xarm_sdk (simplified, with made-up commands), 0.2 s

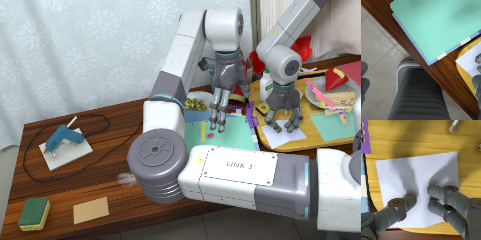R 445 -194 52, 0 0 -100, -71 -71 0, 13, tips 0 -14 143, 12 16 145, -12 16 145. L 490 11 257, 0 0 -100, 0 -100 0, 126, tips 0 75 145, 12 -74 147, -12 -74 147. Camera 24 723 917, 53 -58 -62, -80 -58 -14
right.set_servo_cartesian([445.2, -193.8, 51.9, 180.0, -0.2, -44.9])
right.set_gripper_position(86)
right.move_thumb(0.0, -13.9, 143.3)
right.move_index(11.5, 15.8, 144.9)
right.move_middle(-11.5, 16.0, 144.9)
left.set_servo_cartesian([489.7, 10.8, 256.8, -179.9, 0.1, 0.0])
left.set_gripper_position(850)
left.move_thumb(0.0, 75.2, 145.4)
left.move_index(11.5, -74.1, 146.5)
left.move_middle(-11.5, -74.1, 146.5)

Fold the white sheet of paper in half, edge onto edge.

right.set_servo_cartesian([445.1, -193.9, 53.3, 180.0, -0.2, -44.9])
right.set_gripper_position(45)
right.move_thumb(0.0, -11.8, 142.3)
right.move_index(11.5, 12.4, 144.9)
right.move_middle(-11.5, 12.6, 144.9)
left.set_servo_cartesian([489.8, 10.9, 256.8, -179.9, 0.1, 0.0])
